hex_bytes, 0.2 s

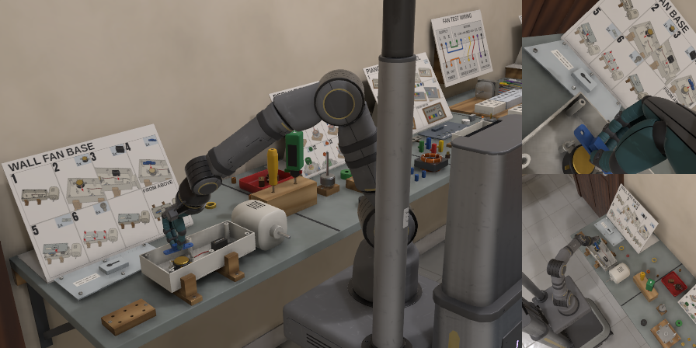R -218 601 1147, 0 100 0, -68 0 74, 7, tips 13 28 104, 17 48 105, 4 47 105. Base. Camera 703, -2 36 93, 100 5 0

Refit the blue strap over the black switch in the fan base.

7F580083D800800800FFF800800800800800800800800800800800800
